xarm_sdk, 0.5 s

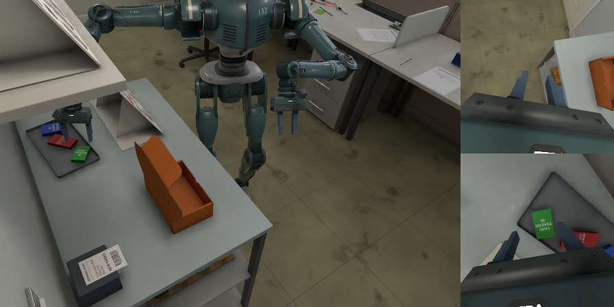R 333 -668 102, 21 -3 -98, -16 -99 0, 76. L 541 71 234, 53 -2 -85, -2 -100 1, 35. Base. Camera 1370 -353 983, -69 19 -70, 20 98 7
right.set_servo_cartesian([333.4, -667.7, 101.6, -179.9, -12.1, -9.4])
right.set_gripper_position(585)
left.set_servo_cartesian([540.9, 70.7, 234.1, 179.5, -32.1, -0.8])
left.set_gripper_position(274)
base.move(0.0, 0.0, 0.0)

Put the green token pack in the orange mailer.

right.set_servo_cartesian([326.6, -678.7, 55.7, -180.4, -11.9, -9.6])
left.set_servo_cartesian([541.2, 70.8, 233.9, 179.5, -32.1, -0.8])
